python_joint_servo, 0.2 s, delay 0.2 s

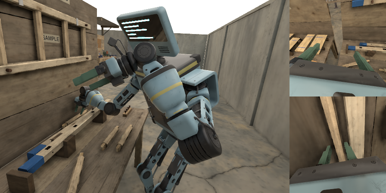R joints 60 12 58 86 -16 -94 67, 441 -655 80, 26 -22 -94, -71 62 -34, 41. L joints 93 45 -26 122 -119 87 8, 551 218 506, 80 -37 -46, -55 -77 -33, 110. Torso joints 411. Base. Camera 662 749 620, -51 -82 -27, -85 52 6
right.servo_j([1.053, 0.204, 1.020, 1.493, -0.288, -1.635, 1.170])
right.gripper.move(0.041)
left.servo_j([1.619, 0.792, -0.457, 2.136, -2.083, 1.514, 0.143])
left.gripper.move(0.110)
torso.move(0.411)
base.move(0.000, 0.000, 0.000)

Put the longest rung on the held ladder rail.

right.servo_j([1.041, 0.217, 1.034, 1.376, -0.275, -1.514, 1.187])
